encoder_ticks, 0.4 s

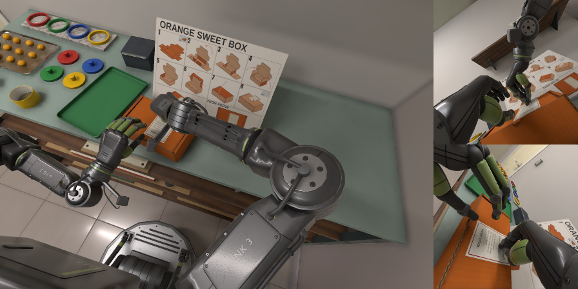R joints 112 30 -122 105 68 -23 25, 521 -20 946, 31 3 -95, 41 90 16, 0, tips 13 44 121, 23 49 125, 4 52 125, -12 51 122, -28 53 109. L joints 55 33 -100 132 -52 -91 92, 434 27 972, 88 -18 -43, -43 7 -90, 28, tips 15 -25 125, 21 -69 126, 4 -69 125, -12 -70 122, -28 -71 110. Torso joints 382. Base. Camera 184 -249 1510, 46 7 -89, 28 -96 6
3318,2394,663,3247,2818,1782,2338,0,13,44,121,23,49,125,4,52,125,-12,51,122,-28,53,109,2675,2423,914,3550,1454,1013,3092,28,15,-25,125,21,-69,126,4,-69,125,-12,-70,122,-28,-71,110,382,0,0,2048

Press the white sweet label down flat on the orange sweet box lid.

3310,2391,660,3246,2811,1780,2342,0,13,44,121,23,51,126,3,51,125,-12,52,122,-28,53,109,2836,2651,1009,3610,1840,1270,3154,64,15,-7,125,21,-86,126,4,-86,125,-12,-87,122,-27,-90,109,382,0,0,2048
